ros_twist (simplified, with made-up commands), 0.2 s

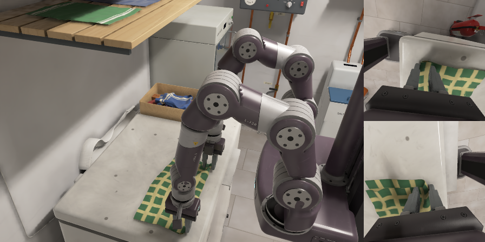R 334 -124 25, -1 5 -100, -100 1 1, 26. L 340 182 24, 0 -7 -100, 100 -3 0, 26. Base. Camera 162 770 812, 26 -80 -54, -95 -32 2

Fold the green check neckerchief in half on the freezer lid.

right_twist: {linear: {x: -0.040, y: 0.001, z: 0.001}, angular: {x: 0.00, y: 0.00, z: -0.02}}
right_gripper: {position: 0.044}
left_twist: {linear: {x: -0.044, y: 0.000, z: 0.001}, angular: {x: 0.00, y: 0.00, z: 0.00}}
left_gripper: {position: 0.044}
cmd_vel: {linear: {x: 0.000, y: 0.000}, angular: {z: 0.00}}
